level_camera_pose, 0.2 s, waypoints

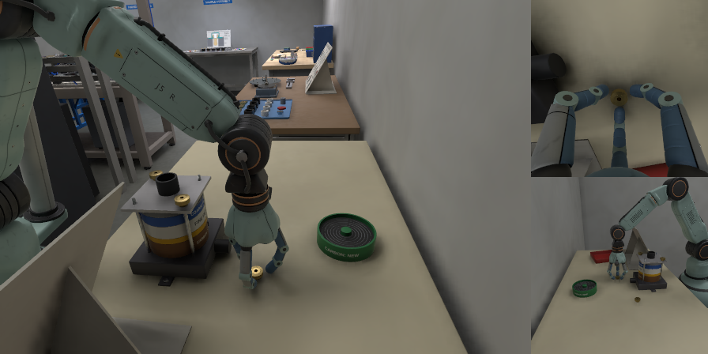R -37 412 409, -1 100 0, 71 1 -70, 37, tips 0 -26 147, 22 13 147, -23 14 147. Base. Camera 431, -2 47 88, 100 5 0
R491603352499600500571501430037t500500500i500500500m500500500 B500500500

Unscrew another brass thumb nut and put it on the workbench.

R491597352499600500568501427037
